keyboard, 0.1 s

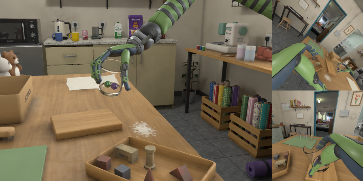R -66 192 794, -10 80 -59, -92 -30 -25, 78, tips 15 -3 146, 22 90 144, 6 89 144. L 300 62 466, -53 35 77, 81 -7 59, 118, tips 15 27 141, 23 -110 144, 6 -110 144. Camera 1135, 0 27 96, 100 -1 0

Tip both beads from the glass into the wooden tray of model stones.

R> a1 s22 i2 q3 j2 x16
